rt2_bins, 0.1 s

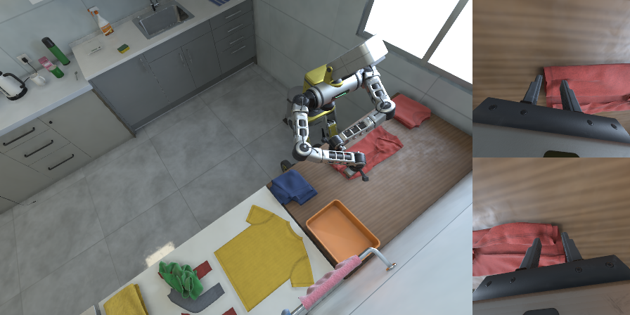R 459 -115 57, -2 14 -99, 14 -98 -14, 41. L 331 -140 58, 3 15 -99, 8 99 15, 37. Base. Camera 774 -822 1345, -51 11 -86, 43 89 -14

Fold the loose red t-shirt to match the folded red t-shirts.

0 128 128 124 128 128 128 160 128 128 124 127 129 134 170 128 128 128
